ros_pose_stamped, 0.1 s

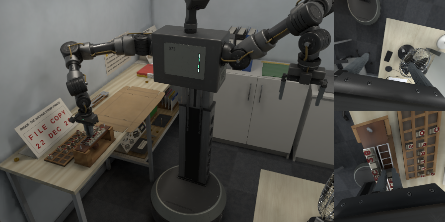R 418 -429 119, 0 0 -100, 4 -100 0, 15. L 354 525 501, 0 0 -100, 0 100 0, 110. Base. Camera 1315 448 976, -77 -36 -52, -41 91 -2
right_pose: {position: {x: 0.4180, y: -0.4290, z: 0.1192}, orientation: {x: -1.000, y: -0.022, z: -0.001, w: 0.001}}
right_gripper: {position: 0.0149}
left_pose: {position: {x: 0.3539, y: 0.5248, z: 0.5012}, orientation: {x: 0.000, y: -1.000, z: 0.000, w: 0.000}}
left_gripper: {position: 0.1100}
base: {forward: 0.0000, left: 0.0000, turn_left: 0.000}

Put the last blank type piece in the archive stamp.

right_pose: {position: {x: 0.4180, y: -0.4290, z: 0.1190}, orientation: {x: -1.000, y: -0.021, z: -0.002, w: 0.001}}
right_gripper: {position: 0.0289}
left_pose: {position: {x: 0.3539, y: 0.5248, z: 0.5013}, orientation: {x: 0.000, y: -1.000, z: 0.000, w: 0.000}}
base: {forward: 0.0001, left: 0.0000, turn_left: 0.000}
